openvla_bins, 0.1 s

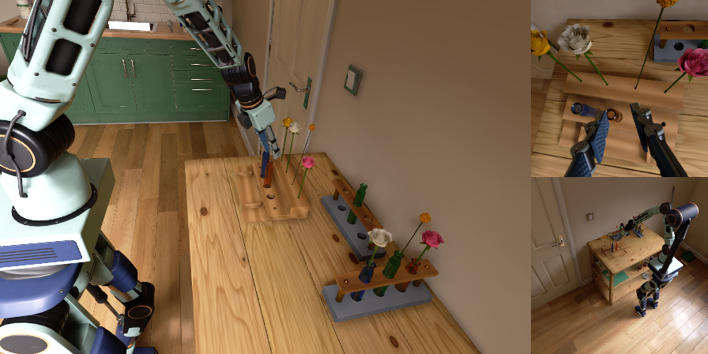R 18 -87 903, 29 60 75, 57 52 -64, 36. Base. Camera 1491, 9 -81 -58

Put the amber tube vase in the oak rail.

126 131 135 128 126 127 66 128 128 128
